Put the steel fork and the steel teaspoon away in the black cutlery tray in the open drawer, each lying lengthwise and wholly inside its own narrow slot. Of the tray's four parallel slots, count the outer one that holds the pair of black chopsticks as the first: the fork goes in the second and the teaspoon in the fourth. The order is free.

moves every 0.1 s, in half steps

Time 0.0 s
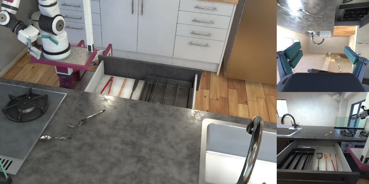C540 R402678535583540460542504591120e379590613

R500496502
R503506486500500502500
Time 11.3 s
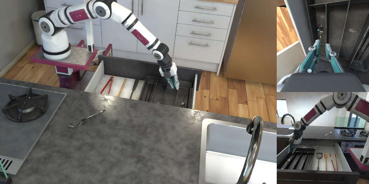C540 R553746560540592501412538528027e461639585

R418436445483520507500
R420438445483520507518
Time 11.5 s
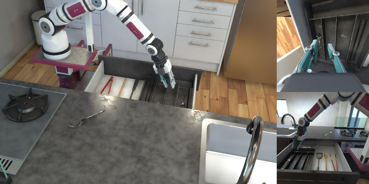C540 R547741556538592495413538532034e459635587

R420442443483520507500
R419444441486520505513
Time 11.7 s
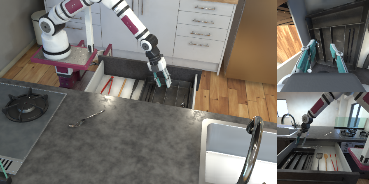C540 R538735550536592487415538536048e454627590

R416450443492520505500
R413456439498518504500
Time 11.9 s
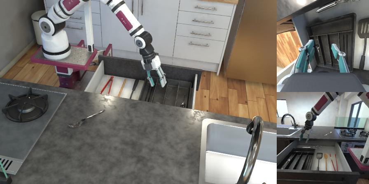C540 R529730543534592482417538541055e450621592

R411462439500518504500
R409466438500516504500
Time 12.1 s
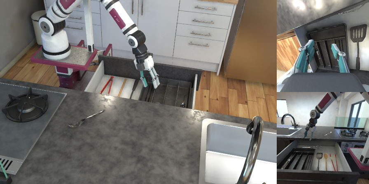C540 R519727537532593480420537546055e444617590

R411472441500516502500
R409480436500518502500
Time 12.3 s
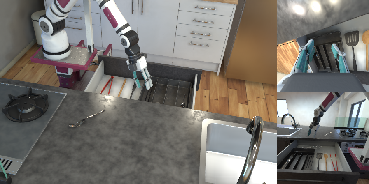C540 R509725530530593478422537551055e439614589

R407486436500518502500
R409492438500516502500
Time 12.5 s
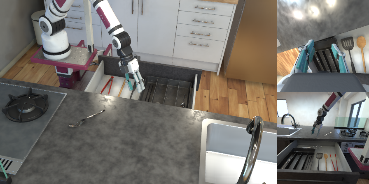C540 R499724523528593476426537556055e435611587

R409494438500516502500
R409496440497518508500
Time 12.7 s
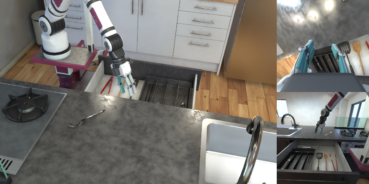C540 R489724516526593475429536560055e431610584

R410498442497518518500
R414496443496518526500
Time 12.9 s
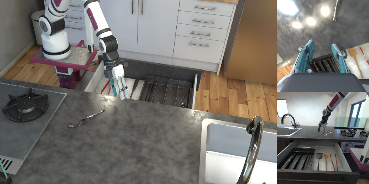C540 R480724510517595472430531565055e430610583

R416496443494520530500
R418496447493520532500
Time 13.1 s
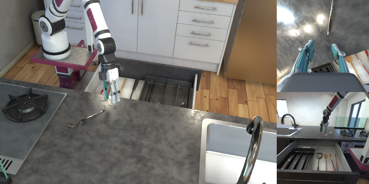C540 R471724503504595470432525569055e433612584

R418494447493518532500
R422496449496516528500
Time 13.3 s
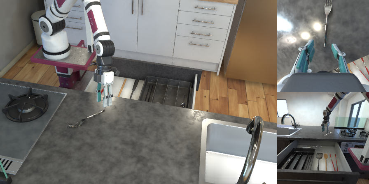C540 R462724498492594468435519573055e436614583

R431496456497510518500
R452496470497504510500
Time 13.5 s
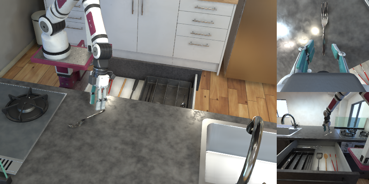C540 R455724493486594468436516575055e438616582

R477494486
R498496500
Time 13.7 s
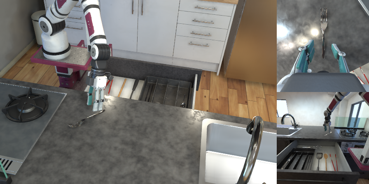C540 R454724492485593468436515575055e437617581

hold
hold
hold
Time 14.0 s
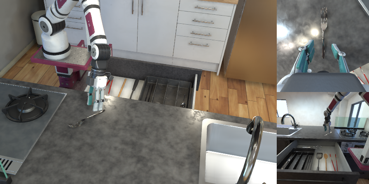C540 R454724492485593468436516575055e438617581

hold
R500496502
R502496502
hold
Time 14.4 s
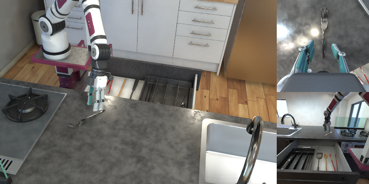C540 R454724492485593468436516575055e438617581

hold
hold
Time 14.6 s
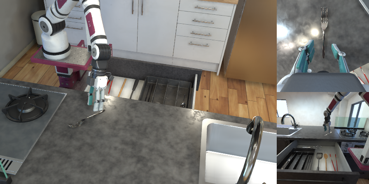C540 R454724492485593468436516575055e438617581

R489516493500502500484
R481536484500504500468
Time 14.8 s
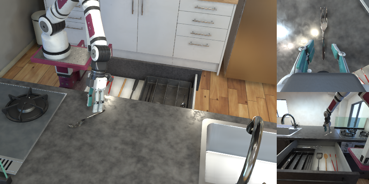C540 R453727491484593468437515576050e438618580

R483540485
R489532489
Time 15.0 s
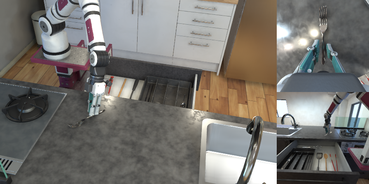C540 R452731489484593468437515576023e439620577

R493524491
R493518493
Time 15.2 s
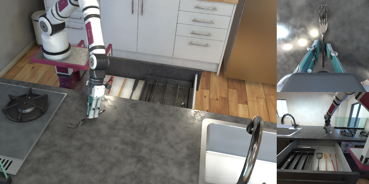C540 R451734488484593468437515576023e440622575

R496508498
R498500502
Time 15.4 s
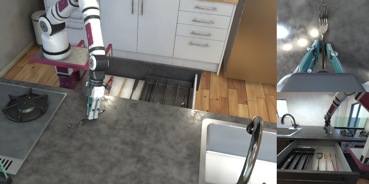C540 R451735488484593468437515576023e440623574

R498500502500500500491
hold
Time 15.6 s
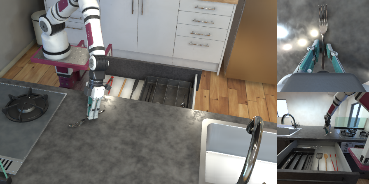C540 R451735488484593468437515576019e440623574

hold
hold
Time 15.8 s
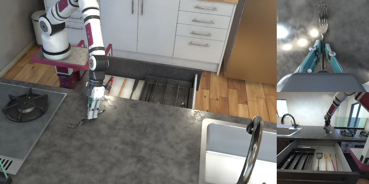C540 R451735488484593468437515576014e440623574

R498500502500500500486
hold
